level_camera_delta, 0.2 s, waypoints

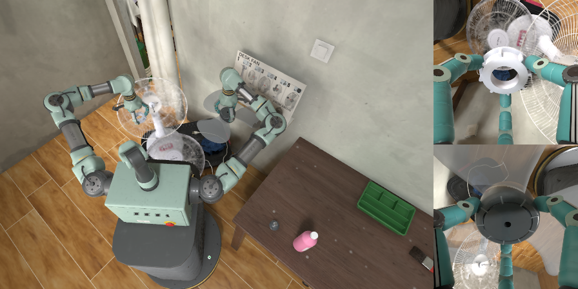R 57 949 806, 0 100 1, -69 1 -73, 73, tips 0 -43 146, 40 24 146, -37 22 146. L -422 1013 833, 0 100 0, -88 0 47, 60, tips 0 36 146, 33 -20 146, -34 -20 146. Base. Camera 1949, 0 84 54, 100 0 0

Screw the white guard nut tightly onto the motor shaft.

R500500500500500500485t500534488i454476478m544476477 L500500500500500500485t500466485i458524475m541526475 B535498514
